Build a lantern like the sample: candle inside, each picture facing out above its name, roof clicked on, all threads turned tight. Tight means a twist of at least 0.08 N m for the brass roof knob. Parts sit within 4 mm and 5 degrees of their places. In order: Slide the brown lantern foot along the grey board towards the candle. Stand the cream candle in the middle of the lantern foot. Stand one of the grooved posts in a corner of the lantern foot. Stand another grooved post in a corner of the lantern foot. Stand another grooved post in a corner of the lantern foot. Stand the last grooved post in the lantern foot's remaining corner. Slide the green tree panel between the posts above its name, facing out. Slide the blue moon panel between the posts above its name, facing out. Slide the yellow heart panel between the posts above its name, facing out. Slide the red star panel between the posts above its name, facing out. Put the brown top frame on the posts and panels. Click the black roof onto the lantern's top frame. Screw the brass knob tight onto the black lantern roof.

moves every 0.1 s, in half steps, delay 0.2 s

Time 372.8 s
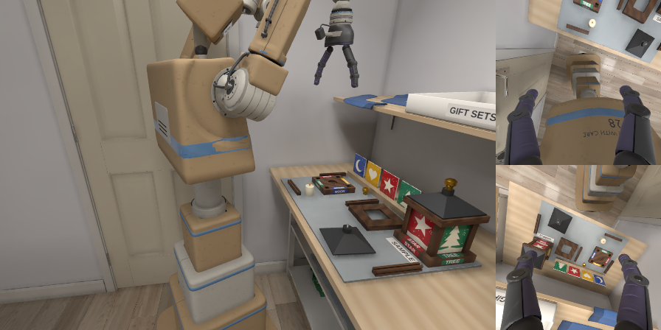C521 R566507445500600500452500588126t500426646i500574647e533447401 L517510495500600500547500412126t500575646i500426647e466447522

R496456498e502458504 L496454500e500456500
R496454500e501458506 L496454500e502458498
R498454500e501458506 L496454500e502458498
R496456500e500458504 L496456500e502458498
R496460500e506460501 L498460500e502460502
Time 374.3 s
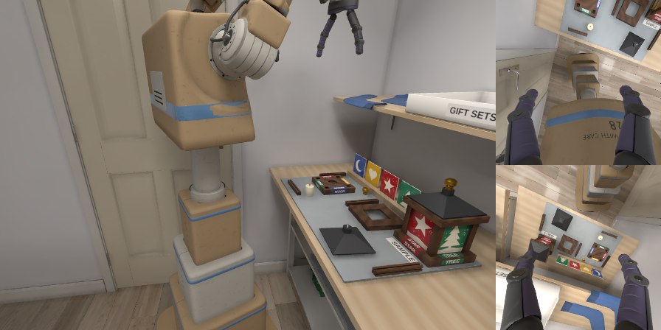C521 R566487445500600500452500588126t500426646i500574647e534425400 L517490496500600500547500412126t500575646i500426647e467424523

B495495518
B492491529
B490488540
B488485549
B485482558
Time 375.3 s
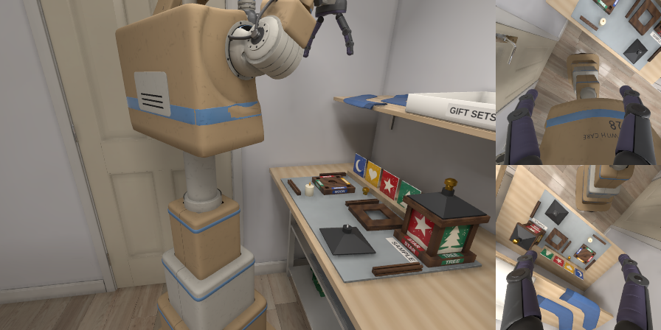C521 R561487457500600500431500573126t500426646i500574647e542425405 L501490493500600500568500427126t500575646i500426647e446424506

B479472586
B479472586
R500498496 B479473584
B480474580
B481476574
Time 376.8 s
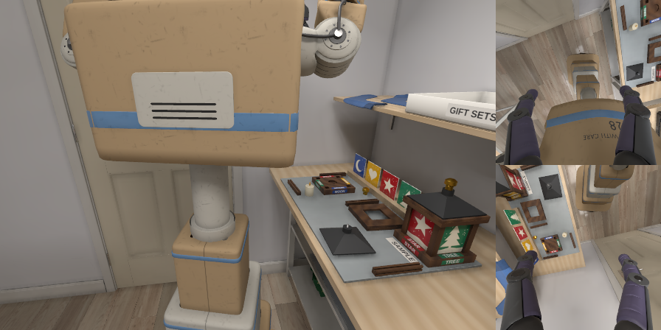C521 R539487478500600500401500514126t500426646i500574647e556425425 L469490469500600500599500486126t500575646i500426647e417424445

hold
hold
R503512506501488506500t500512500i500488500 L484508502496514498500
R508532519501474512500e540514512 L467522508491530495500
R516562536504458518500t500510499i500490499e567530523 L438542519485548492500e424518543
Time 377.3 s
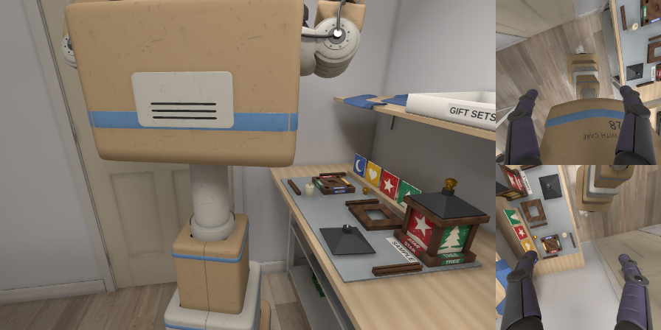C521 R538487478500600500401500514126t500426646i500574647e556425425 L469490469500600500599500486126t500575646i500426647e417424444

R525586548507452523500t500507499i500490499e585552537 L412558526481558488500e407526546
R536602552507464523500t500506500i500489500 L392568528479552488500
R546612551508480521500t500506500i500488500 L382574525483542488500
R551616547510498515500t500506500i500488500e581590543 L376576522489528489500
R555614542509512509500t500507500i500488500e569590539 L377574518495520492500
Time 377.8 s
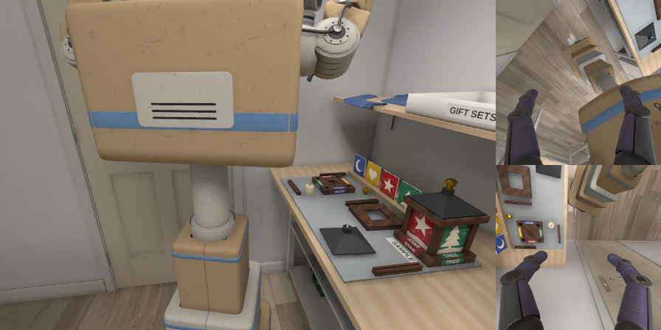C521 R545508489482598500403483481094t500443646i500553647e572435432 L449504475505599484584487447126t500575646i500426647e398430454

R559616540509522505500t500508500i500488500 L375574512502518496500
R558614538508526501500t500508500i500488500e545584525 L380572507510518499500
R562616535510530497500t500508500i500488500e538584520 L386568503521524504500
R564614533511532493500t500508500i500488500 L397560497529528509500
R564614531513534491500t500509500i500488500 L423542494527526511500
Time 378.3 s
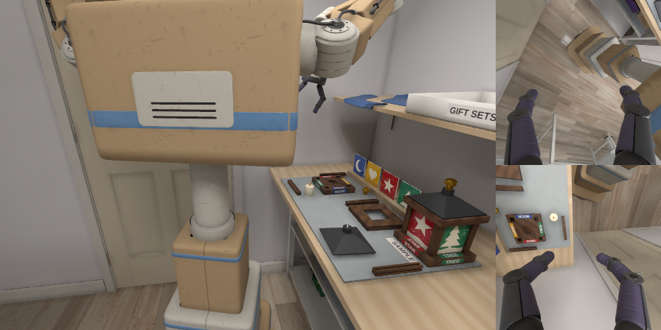C521 R559538501477597509403477493064t500455646i500535647e589456441 L418524478508598483571482432126t500575646i500426647e371441455

R566616533515536488500t500512500i500488500 L449526494521520510500
R568614531517536486500t500512500i500488500e515582512 L475510497513510507500
R568614529518536484500t500512500i500488500
R569614525520538480500t500512500i500494500
R567612523524538477500t500512500i500495500 L502496498500500500500
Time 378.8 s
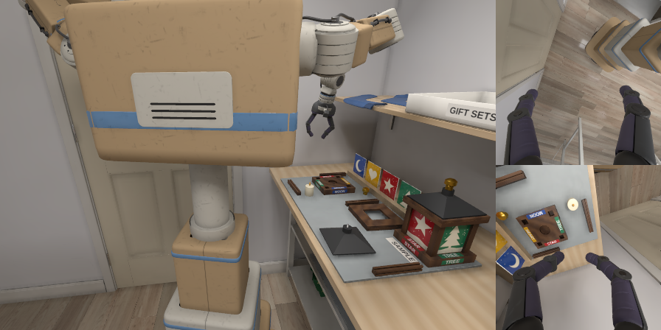C521 R574565510488597523403484517033t500469646i500519647e595476444 L403533478500600499558499419126t500575646i500426647e359447449

R566614519527540473500t500512500
R566618515529540471500t500509497i500484494
R557610510529536473500t500504500i500499500
R549606503527530475500t500509496i500488494
R534588498520520482500t500500501i500506502
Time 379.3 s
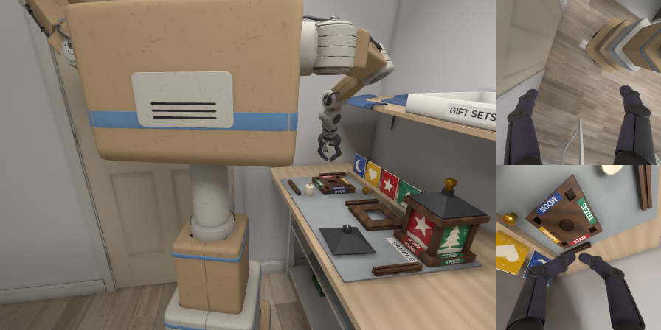C521 R591595517518590540412496547004t500488645i500508646e593497447 L403533478500600500558500419126t500575646i500426647e359447449

R520570498515512486500
R510548497
R502526498504502498500
R500508498
R498502498
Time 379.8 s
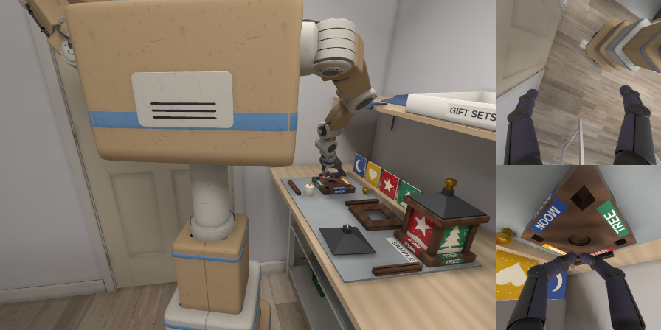C521 R600617518537579549420500560004t500489646i500510646e584517448 L403533478500600500558500419126t500575646i500426647e359447449

hold
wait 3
R500494496 L500496496
L499496494
R500494496
hold
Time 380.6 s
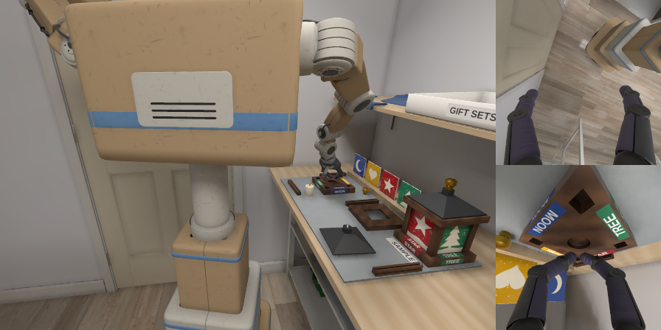C521 R600618518537579549420500560004t500489646i500510646e583519448 L403533478500600500558500419126t500575646i500426647e359447449

hold
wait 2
R500498498
R500502498
R500506498
R500506498
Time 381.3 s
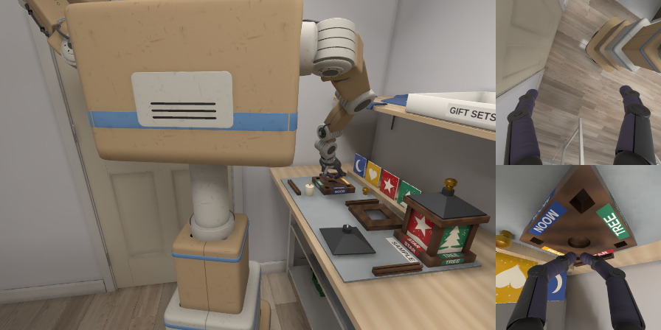C521 R600618517537579549420500561004t500489646i500510646e584518447 L403532478500600500558500419126t500575646i500426647e359447449

R500506498
R498508498
R498508498
R500508498
R500508498
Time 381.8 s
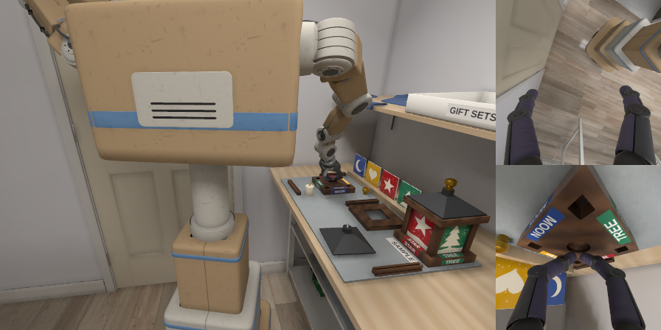C521 R600620518537579549420500561004t500489646i500510646e582521448 L403532478500600500558500419126t500575646i500426647e359447449

R500508496
R500508498
R500508498
R500506498
R500496498
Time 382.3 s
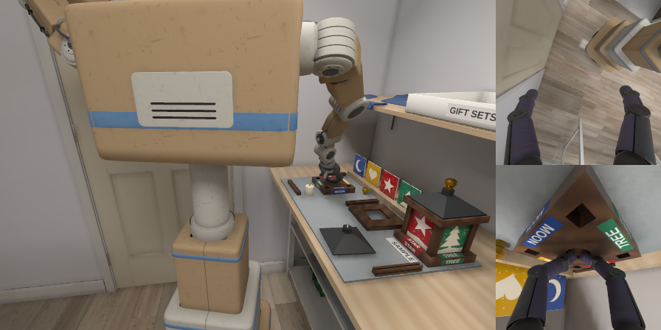C521 R600624518537579549420500561004t500489646i500510646e579524447 L403532478500600500558500419126t500575646i500426647e359447449

R500496496
Rt500500501
hold
hold
hold
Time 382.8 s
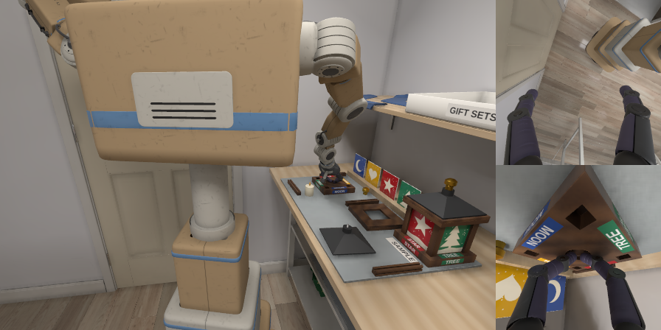C521 R600624518537579549420500561004t500489646i500510646e578524447 L403532478500600500558500419126t500575646i500426647e359447449

Rt500499500
R498496496
R497496494
R495496490t500499500
R490496485
R488496479
R483496474
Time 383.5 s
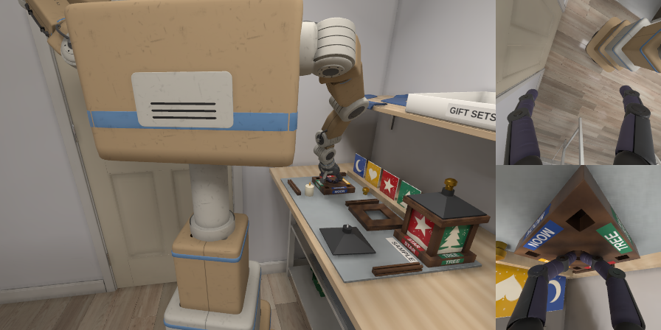C521 R599624517537579549420500561005t500489646i500510646e579524447 L403532478500600500558500419126t500575646i500426647e359447449

R476498468500500500500
R474498467
R474500467i500502501
R479500470
R485500477
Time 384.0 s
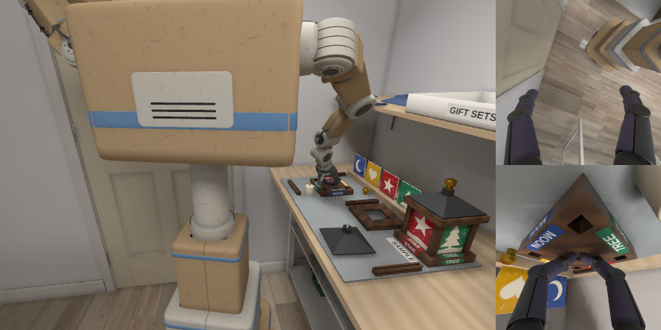C521 R595623511537579549421500561004t500489646i500510646e584522445 L403532478500600500558500419126t500575646i500426647e359447449

R493500487
Rt500500501
R502500496i500502501
hold
Rt500499500
Ri500502501
hold
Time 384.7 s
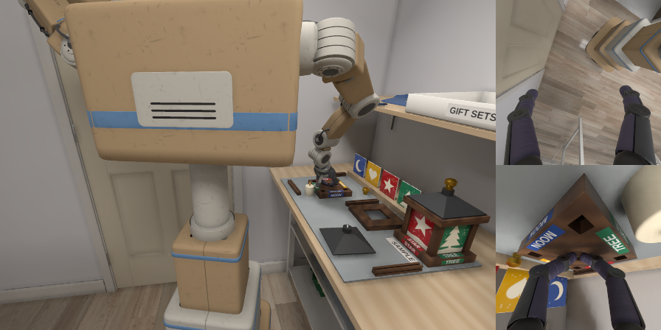C521 R592623507537579549421500561004t500490646i500510647e586521444 L403532478500600500558500419126t500575646i500426647e359447449

R500498498t500493500i500508500
R500488498t500479500i500522500
R500474496t500467499i500535499
R493454495498502502500t500468498i500532499
R481440494494506505500t500486499i500512499e515460508
R460434488489516509500t500503500i500498500e502462518
R440438482485524514500t500508502i500493501e483474526
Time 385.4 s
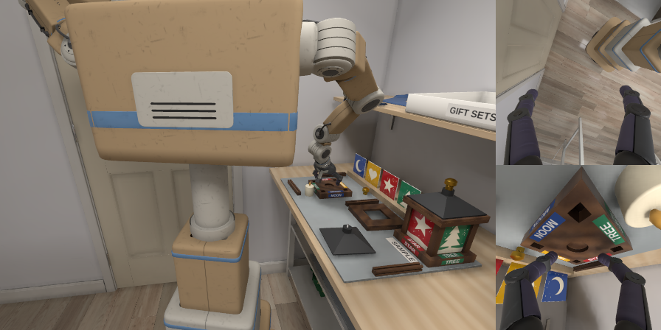C521 R591617507537579548421499561070t500456645i500542646e588518444 L403532478500600500558500419126t500575646i500426647e359447449

R421454476484538518500t500507501e458494535
R415474473484546518500e434512541
R423498472487546513500e424522541
R443516478491536507500
R466522484494522503500
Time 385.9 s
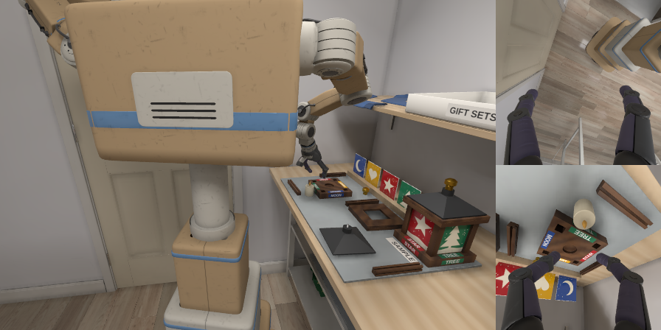C521 R574607501536589528441498581056t500463646i500536647e583513450 L403532478500600500558500419126t500575646i500426647e359447449

R487518491
R498510496
R502502496500502502500
R502498498
R502496498500500500500
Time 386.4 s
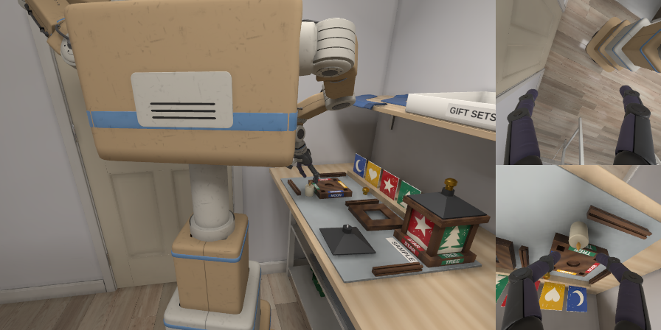C521 R567611499538590520453500588056t500464646i500536647e573518454 L403532478500600500558500419126t500575646i500426647e359447449

R500498498
R500506498
R500518498
R502532498
R502540498
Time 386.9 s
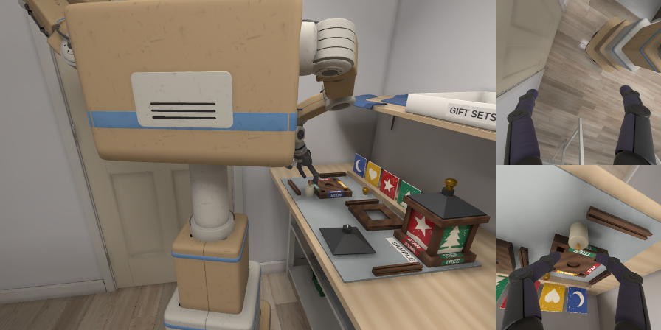C521 R567612499538591520453500588056t500464646i500536647e573518454 L403532478500600500558500419126t500575646i500426647e359447449

R500540498
R500534498
R500522498
R502512498
R502506498
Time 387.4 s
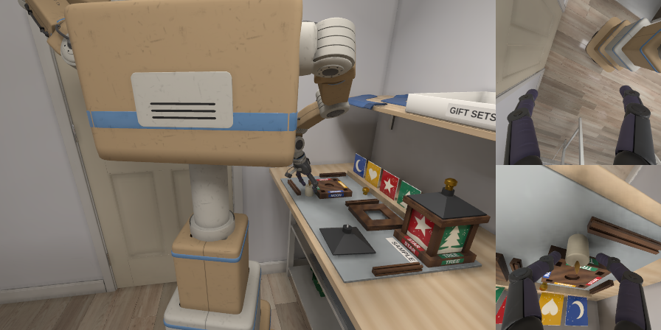C521 R567622499538591519453501588056t500464646i500536647e569523453 L403532478500600500558500419126t500575646i500426647e359447449

hold
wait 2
Rt500505500i500495500
hold
Rt500505500i500495500
Rt500505500i500495500
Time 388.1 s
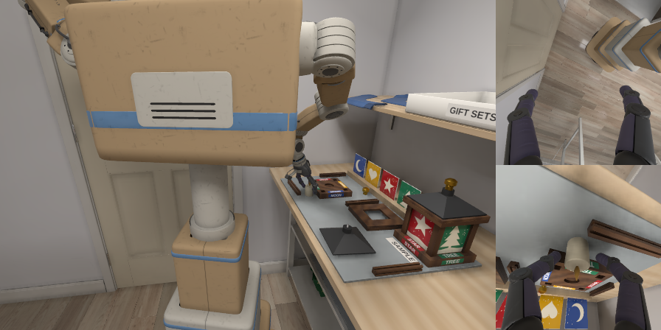C521 R568624499538591520453500588054t500465646i500535647e568525453 L403532478500600500558500419126t500575646i500426647e359447449

Rt500505500i500495500
Rt500505500i500495500
Rt500505500i500495500
Rt500505500i500495500
Rt500502499i500496499
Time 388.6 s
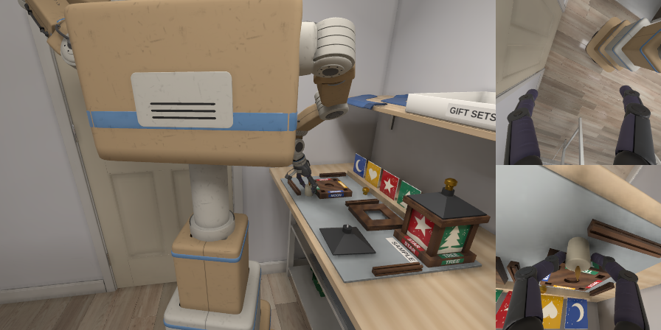C521 R568624499538591520453500588039t500472646i500528647e568525453 L403532478500600500558500419126t500575646i500426647e359447449

Rt500506498i500489497
Rt500511496i500482494
Rt500513496i500480493
Rt500514496
R500496496
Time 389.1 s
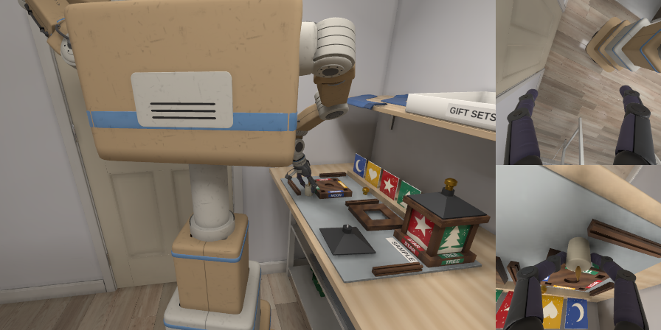C521 R568624499538591520453500588032t500476646i500524646e568525453 L403532478500600500558500419126t500575646i500426647e359447449

hold
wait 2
R502488498
R502474498500498500500
R508454501498492502500
R519442504494484505500
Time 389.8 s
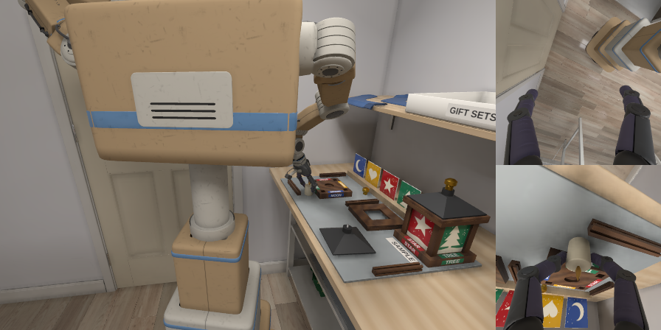C521 R567622499537591520453500588032t500476646i500524646e568524453 L403532478500600500558500419126t500575646i500426647e359447449

R535440510491466507500
R550448517487448511500
R560464520489434511500e572446476
R563476521493426511500
R560488518501422508500
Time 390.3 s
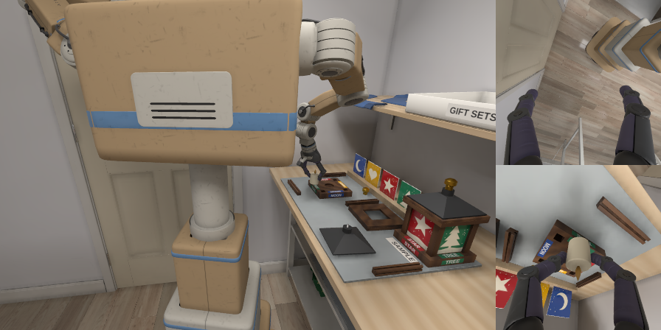C521 R575610503526594523429502571032t500476646i500524646e582514451 L403532478500600500558499419126t500575646i500426647e359447449

R560494518507420505500
R558504514514420502500
R551514510518428498500
R539524506516444496500
R523528504512466497500
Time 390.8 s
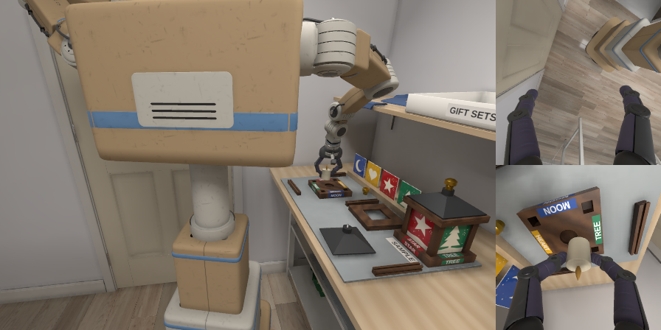C521 R588608508504594534401498517032t500476646i500524646e596507442 L403532478500600500558500419126t500575646i500426647e359447449

R510526501506482497500
R502516500
R498506496
hold
hold
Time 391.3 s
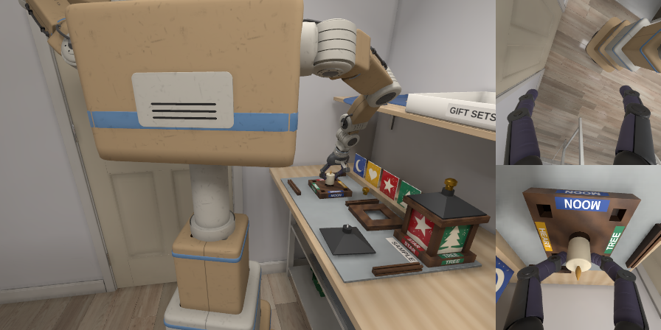C521 R594615509494591541401500487032t500476646i500524646e597512439 L403532478500600500558500419126t500575646i500426647e359447449

hold
hold
R498500498
R498502498498500498500
R498504498
R500506496498500498500
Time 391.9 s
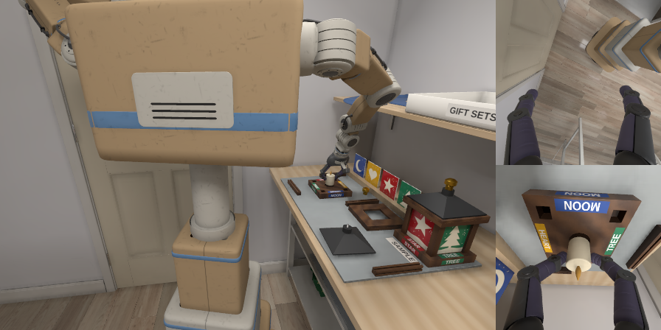C521 R594616509494591541401500487032t500476646i500524646e597512439 L403532478500600500558500419126t500575646i500426647e359447449

R500508496
R500506498
R498506498
R498508498
R498508496
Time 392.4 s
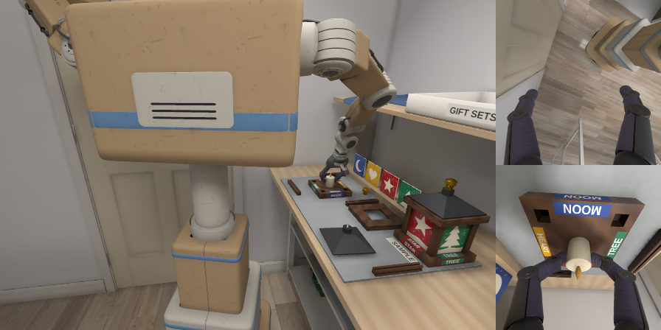C521 R594618509495592540401501487032t500476646i500524646e595514440 L403532478500600500558500419126t500575646i500426647e359447449

R500506498
R500496498
hold
hold
hold
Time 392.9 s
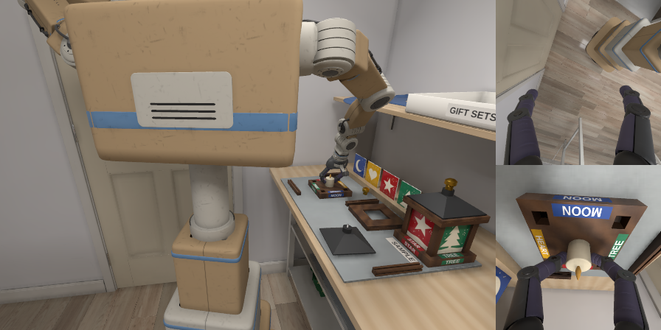C521 R594619509495591540401501487032t500476646i500524646e594515440 L403532478500600500558500419126t500575646i500426647e359447449

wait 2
Rt500510497i500485496
Rt500503499i500495499
Rt500499500i500501500
Rt500497500i500503500
Rt500495500i500505500
Rt500488500i500511500
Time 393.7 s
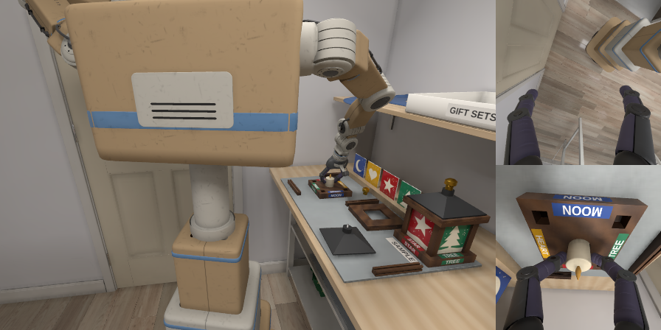C521 R594619509495591540401501487035t500474646i500526647e594515440 L403532478500600500558500419126t500575646i500426647e359447449

Rt500491500i500509500
Ri500505500
hold
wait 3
R500486496t500512500i500488500
R498472496
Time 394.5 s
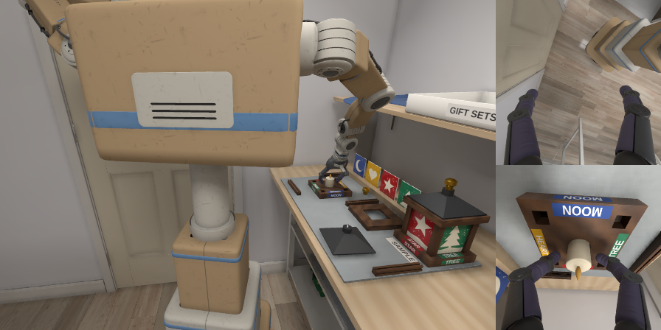C521 R594619509495591540401501487055t500463646i500536647e594515440 L403532478500600500558500419126t500575646i500426647e359447449

R500454496502508502500t500512500i500488500
R502444498505522506500t500503499i500496499
R506446495511544511500t500506498i500490497
R508456495520566516500t500510496i500483494
R507478491524584519500t500512496i500481494
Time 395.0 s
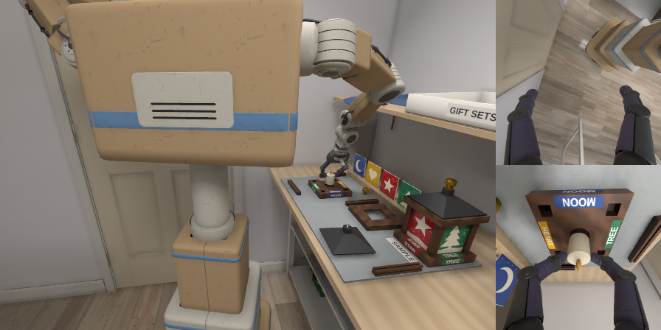C521 R594610509498590543400498498034t500474646i500526647e599510438 L403532478500600500558500419126t500575646i500426647e359447449

R509492491529594525500t500513496i500481494e511524471
R509502487533596527500e502532478
R508506485537598528500e496540480
R508508481539594530500e490546483
R508508477542594532500
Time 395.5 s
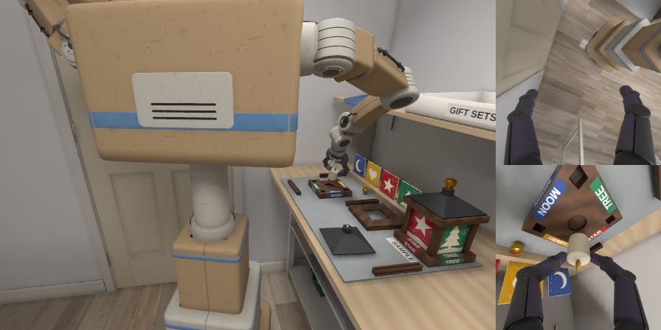C521 R597607507520580557429472565032t500475645i500524646e604513429 L403532478500600500558500419126t500575646i500426647e359447449

R507508473543592529500
R505508469545592529500
R504508467547590529500
R504506465549592529500
R502504464549590529500
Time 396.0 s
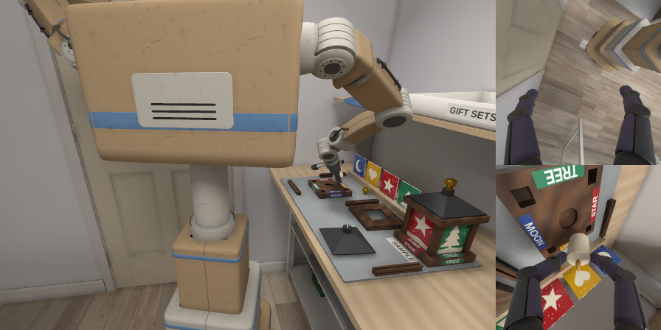C521 R600609502545569557498437578032t500475645i500524646e601525424 L403532478500600500558500419126t500575646i500426647e359447449

R502502462549590529500
R502502462551590527500
R502502462551590525500
R502502462551590525500
R502502460551590523500
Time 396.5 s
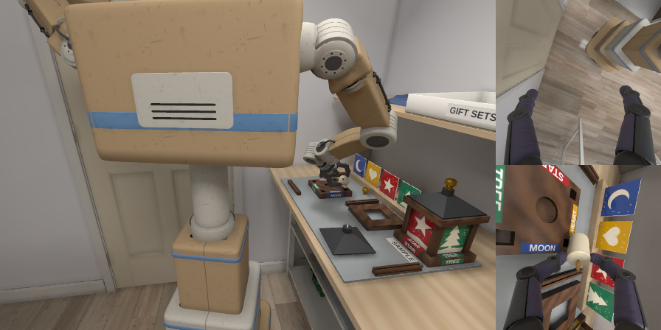C521 R602611492569563535565424510032t500475645i500524646e592539420 L403532478500600500558500419126t500575646i500426647e359447449

R502502460549590521500
R502504460549594521500
R502510462546592517500e461520508
R502516462542584514500
R502524468533570510500
